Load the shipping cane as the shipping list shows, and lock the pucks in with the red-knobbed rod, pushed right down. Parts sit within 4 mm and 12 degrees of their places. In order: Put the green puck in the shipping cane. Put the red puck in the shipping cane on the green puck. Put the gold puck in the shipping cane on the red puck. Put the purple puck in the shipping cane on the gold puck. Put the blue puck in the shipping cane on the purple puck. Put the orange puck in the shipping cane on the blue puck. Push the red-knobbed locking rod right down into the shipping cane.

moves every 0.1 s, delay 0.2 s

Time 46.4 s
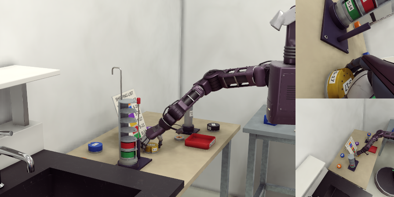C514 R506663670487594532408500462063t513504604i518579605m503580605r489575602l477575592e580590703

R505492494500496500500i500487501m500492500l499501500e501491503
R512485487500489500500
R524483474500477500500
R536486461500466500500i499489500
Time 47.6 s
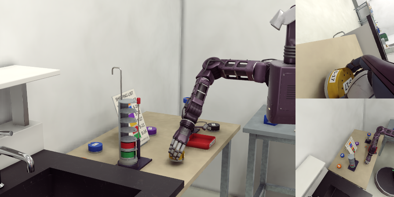C514 R535658637466594506483500402061t513505605i517579605m503579605r489575602l477575592e578576704

R508511492500493500500
hold
hold
hold
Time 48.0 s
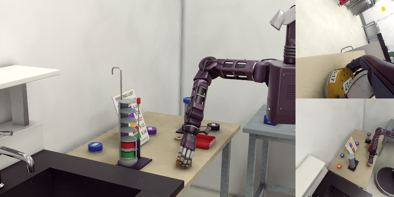C514 R540663631466594500501500400061t513505605i517579605m503579605r489575602l477575592e573575697

R500500499500501501500t499509500i500494501m500497500r500498500
Rt499500500i500500501m500499500r500500501
R501500499500502502500t500498500i500502500m500502500r500502500l500502499
R502500498500502503500t500496500i500504500m500504500r500504500l500504498
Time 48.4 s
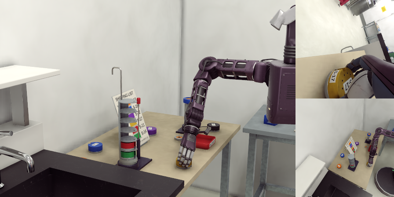C514 R540663631465594500501500400062t513505605i518579605m503580605r489575602l477575592e573575697

R503501497500506508500t500488499i500507499m500510500r500511499l500507497
R503501497501510515500t500485498i500508499r500513500l499512495
R504503498503516524500t500489499
R503502498505521531500t500496499r501504500l499508496e542577507
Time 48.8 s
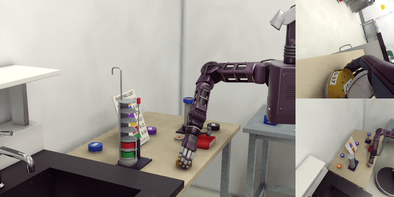C514 R541663630459591502496500400077t513497604i518585605m503586606r489583603l477578591e577581701

R503502496508524535500
R502501494509525535500
R503501493509520528500
R502501494507515520500
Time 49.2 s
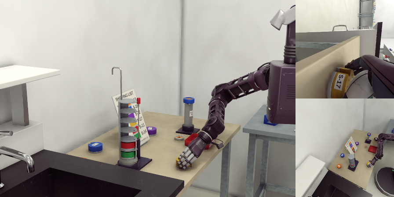C514 R541663630431569523470502405081t513490603i518589604m503590605r490590603l476587586e591608705

R502500496505508511500
R501500498502503505500
hold
hold
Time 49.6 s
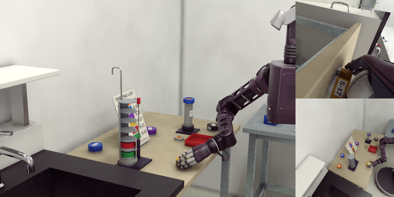C514 R541663630423549541453500412081t513490603i518589604m503590605r490590603l476588586e596623696

hold
hold
hold
R500500498
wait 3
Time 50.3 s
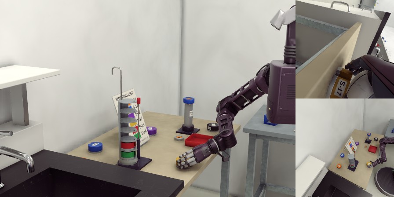C514 R541663629423549541453500412081t513490603i518589604m503590605r490590603l476588586e596623696

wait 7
Rt500513501i500490501m500491500r500492500l500494503
Rt500517501i500486501m500488500r500488500l500491505
Rt500515501i500487501m500489500
Rt500506500i500496500m500488500r500490499l501493503
R500500499t500506501m501500500r500495500
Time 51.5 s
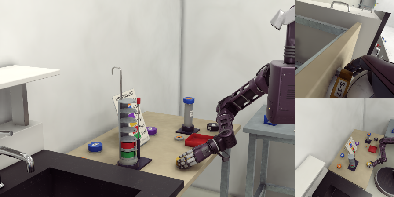C514 R541663629423549541453500412069t513499604i518580606m503583605r490583603l476583588e596623696

Rt500515500i500493501m500499500
Rt501525498i500489500m500498499
Rt501525498i500487501m500495500
Ri499485500m500493499
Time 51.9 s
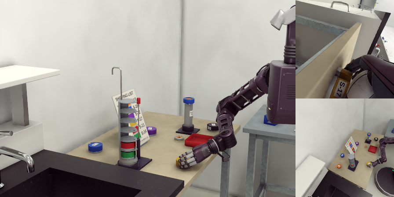C514 R541663629423549541453500412063t513503605i518578605m503579606r490574602l477576591e596623696

Rm500492500r500499500l500499500
Ri499484500
Rt502522497
hold
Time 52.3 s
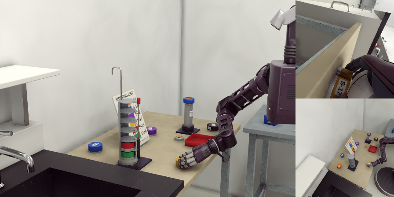C514 R541663629423549541453500412061t512506605i517579605m503580605r490574603l477575592e596623696

Rr500503500
Ri500488501r500509499l500508497
Rr499509499l499508497
Rr499509499l498506498
Ri500486501r499509498l497503499
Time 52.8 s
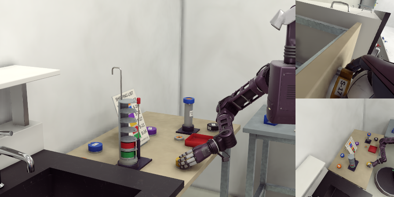C514 R541663629423549541453500412061t513506605i518579605m503580605r490579602l477579590e596623696

Rt501521498r499509498l497503499
Rr499509497
Rr500509497l499503498
Ri499486500r500508497l499503498
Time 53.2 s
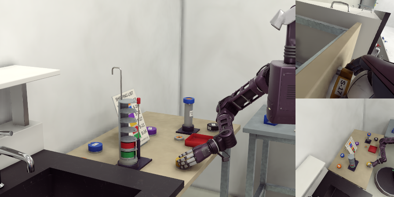C514 R541663629423549541453500412061t513506605i518580605m503580605r489588600l475583588e596623696

hold
hold
hold
hold
hold
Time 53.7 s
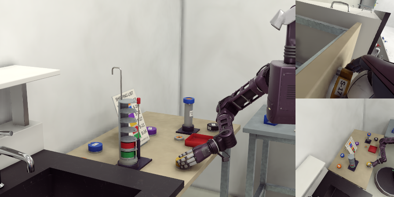C514 R541663629423549541453500412061t512506605i517579605m503580605r488599597l474585588e596623696

R497490498r500505499l499505497
R491480495e488490499
R479468489r499505499l499505497e478484494
R469462483r499504498l498505497
R459459479t499521498l498505496
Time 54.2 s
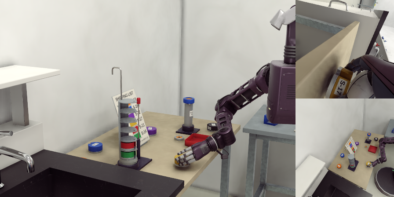C514 R539659628423549541453500412061t514506605i518579605m503580605r488604596l473588586e594622696

R454459477l498505496
R452460476500499501500
R452461476e468472476
R454464479
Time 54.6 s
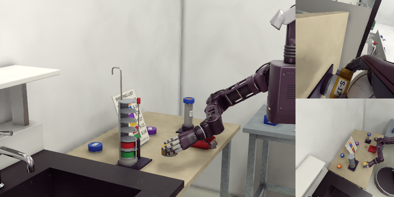C514 R523644621423549541453500412061t513506605i518579605m503580605r487607594l472592583e583615690

R457469484500499500500
R466479493
R474488500
R486495503
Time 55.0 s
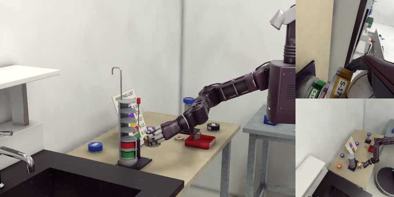C514 R506632614422549540454500411061t513506605i518579605m503580605r487607594l471593582e572605681

hold
R501499499
hold
hold
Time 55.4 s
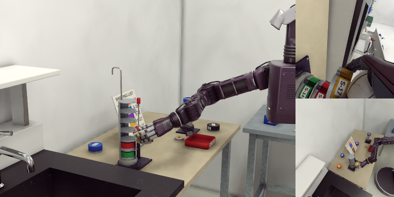C514 R500630615422549540455500411061t513505605i518579605m503580605r487607594l471593582e570602680

hold
hold
R502499499
hold
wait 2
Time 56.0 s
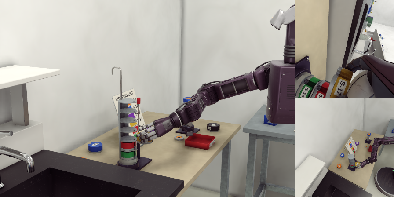C514 R500630615422549540455500411061t513505605i518579605m503580605r487607594l471594582e570602680

R496499504
R490499508501500501500
R483499512
R480499511
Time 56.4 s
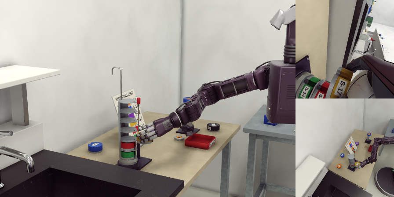C514 R500630615422549540455500411061t513506605i518579605m503580605r487607594l471594582e570602680

R478499511
R479498510
R481498509
R483498508
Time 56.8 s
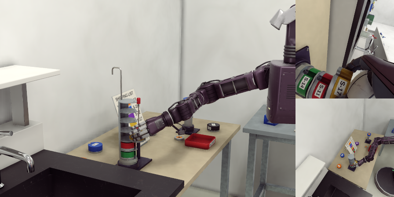C514 R493630620422548540455500411061t513506605i518579605m503580605r487607594l471594582e570601681

R486499507
R489500505
R492500504
R493499502
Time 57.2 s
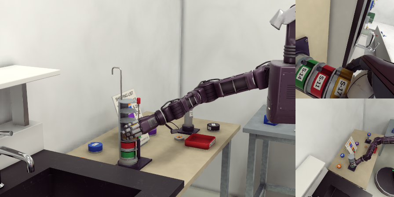C514 R485630624422548540454500411061t513506605i518579605m503580605r487607594l471594582e569599680

R496499501
Rl499504496
hold
Rl498504496
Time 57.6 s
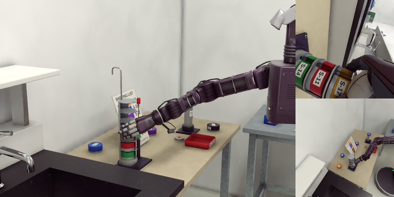C514 R483630625422548540455500411061t513505605i518579605m503580605r487607594l471594581e569599679

Rl498504496
Rt498486499i500505500m500512499l497504496
Rt497482497i501516495m500517497l498504496
Rt497482496i501517495m500517497l498504496
Rt498481492i501516494m500513497l499504495
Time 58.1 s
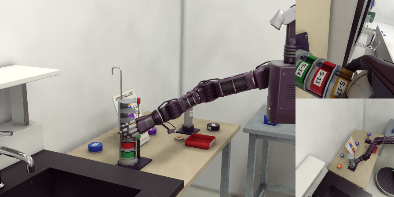C514 R483630625422548540455500411068t512501606i518581605m503584605r487607594l469599577e569599679

Rt499492497i500505499m500507500l499504495
Rl499504495
Rt500501501i500500501
Ri500501499
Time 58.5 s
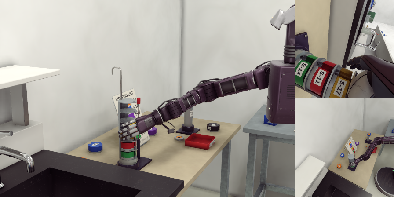C514 R483630625422548540454500411081t509482600i518598600m503601603r487607594l468602573e569599679

Rl500500499
Rl500499501
Rm501500500l501499501
hold
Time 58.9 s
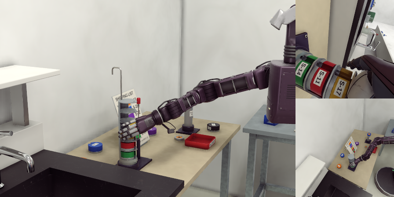C514 R483630625422548540455500411081t509483600i518596601m503601603r487607594l467605570e569599679

hold
R511499494e500499502
R522499490
R534496488
R541492494
R544482510
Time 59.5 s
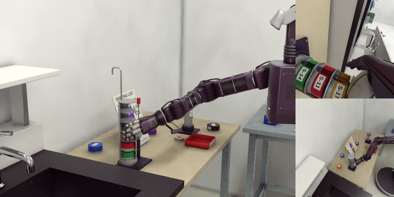C514 R487630623422548540455500411081t509483600i518595602m504601603r487607594l468604571e569599680

R544474528
R541468542500500500500e524480551
R537468549e529475553
R529469554
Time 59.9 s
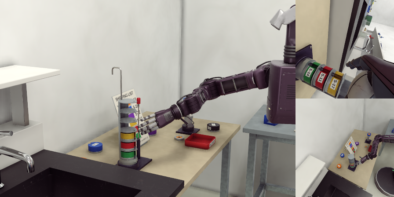C514 R503623628422548540455500411081t509483600i518595601m504601603r487607594l468604571e574599690

R522472558
R512475562
R504478566
R497482567
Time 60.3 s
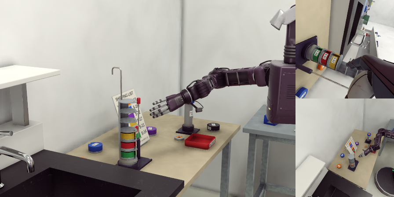C514 R513614646422548539455500411081t509483600i518596601m504601603r487607594l468604571e586590709

R493484567
R491485566
R490485566
R490485566
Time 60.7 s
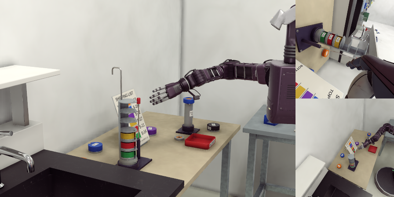C514 R513606674422548540455500411081t509483600i518596601m504601603r487607594l468604571e603582722

R490485566
R490486566
R490486566
R490486564
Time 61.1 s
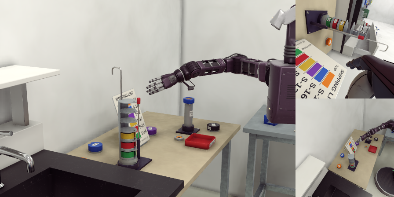C514 R510601696422548539455500411081t509483600i518596601m504601603r487607594l468604571e614575727

R492486558
R494489545e495500497
R496492530
R497495514
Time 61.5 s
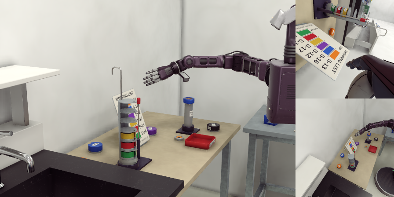C514 R506596721422548540454500411081t509483600i518596601m504601603r487607594l468604571e615572727

R499498504
hold
hold
hold
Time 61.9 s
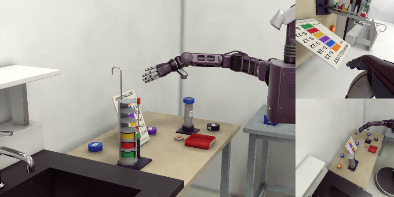C514 R505594729422548540455500411081t509483600i518596601m504601603r487607594l468604571e614572727

hold
hold
R500499498
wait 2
R501501499e500502500
R501507499e500508500
R501516499e500517500
R500525499e500525500
R500530499e500529500
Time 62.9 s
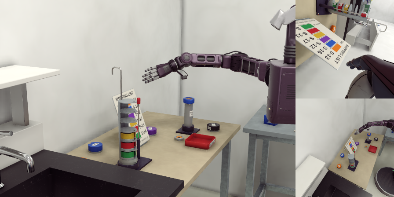C514 R504595729422548540455500411081t509483600i518597601m504601603r487607594l468604571e614573727

R500530498e500529500
R501527498e500527500
R501523498e500525500
R501516499e500522500
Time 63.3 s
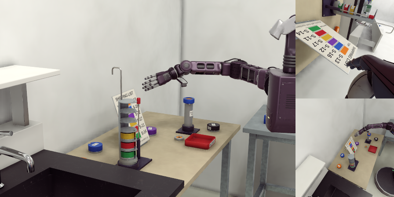C514 R504606729422548540455500411081t509483600i518597601m504601603r487607594l468604571e614583727

R501509499
hold
hold
hold
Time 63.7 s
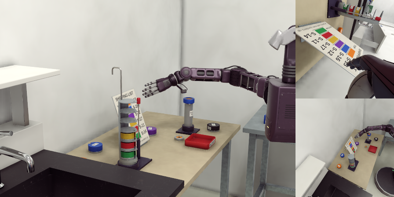C514 R504613729422548540455500411081t509483600i518597601m504601603r487607594l468604571e614591727

hold
R499493498498507496500
R499485497496516492500
R498480496493525489500
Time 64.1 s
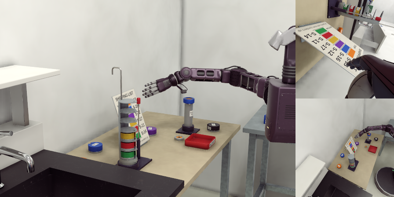C514 R504613729422548540455500411081t509483600i518597601m504601603r487607594l468604571e614591727

R498481496490530488500
R497487497486535488500
R496496499483541488500
R495509500480545489500
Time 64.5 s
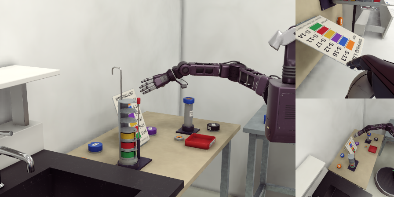C514 R504608729441560554433501426081t509483600i518597601m504601603r487607594l468604571e610583725

R495522500477547491500
R497535500476547494500
R498544500475547498500e472508483
R499548501475546502500e475512485
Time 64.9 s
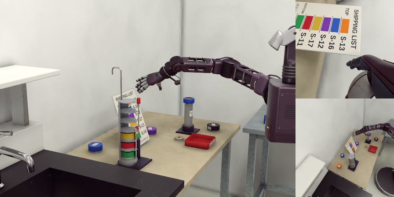C514 R504611729483580557404500472081t509483600i518597601m504601603r487607594l468604571e599579719

R499549502476546506500
R500549502478545509500
R501547501480544512500
R502541501484539513500
